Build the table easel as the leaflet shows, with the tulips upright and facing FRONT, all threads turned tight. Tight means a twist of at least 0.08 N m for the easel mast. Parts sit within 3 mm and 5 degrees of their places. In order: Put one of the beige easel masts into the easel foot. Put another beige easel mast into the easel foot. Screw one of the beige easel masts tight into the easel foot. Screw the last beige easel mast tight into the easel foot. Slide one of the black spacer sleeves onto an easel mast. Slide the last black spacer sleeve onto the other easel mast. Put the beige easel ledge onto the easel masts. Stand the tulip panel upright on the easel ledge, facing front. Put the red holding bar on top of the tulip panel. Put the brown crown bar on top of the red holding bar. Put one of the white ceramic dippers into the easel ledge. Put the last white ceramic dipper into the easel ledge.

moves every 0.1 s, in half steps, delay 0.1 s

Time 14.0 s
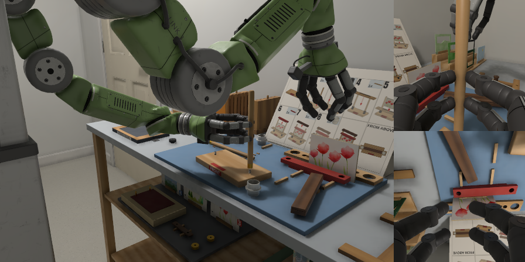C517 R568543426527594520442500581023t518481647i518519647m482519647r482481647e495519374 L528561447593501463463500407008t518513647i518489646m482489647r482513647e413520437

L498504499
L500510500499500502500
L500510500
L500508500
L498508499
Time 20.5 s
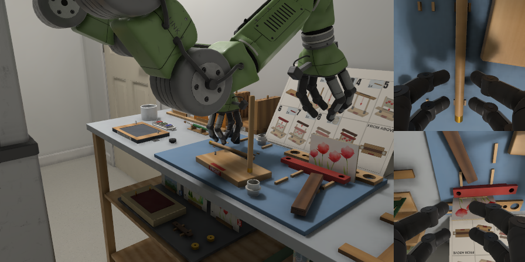C517 R568543426527594520442500581023t518481647i518519647m482519647r482481647e495519374 L519587504500600500421500438023t518520647i518481647m482481647r482520647e456504464

L498520499
L500512500
L498508499
hold
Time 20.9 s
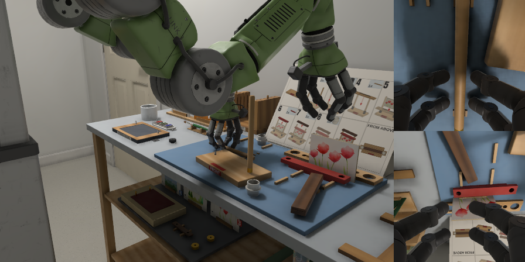C517 R568543426527594520442500581023t518481647i518519647m482519647r482481647e495519374 L519590504500600500421500438024t518521647i518481647m482481647r482520647e456505464

L497504497t500498499
hold
hold
Lt500495500i500505500m500505500r500495500
Lr500495500
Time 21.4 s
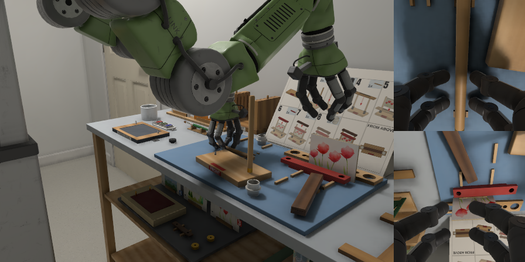C517 R568543426527594520442500581023t518481647i518519647m482519647r482481647e495519374 L519591504500600500421500438022t518519646i518481646m482481647r482520646e456505464

Lt500496500i500505500m500505500
Lt500495500i500505500m500506500r500494500
Li500505500m500506500r500494500
L498504499t500501500i500502500m500506500
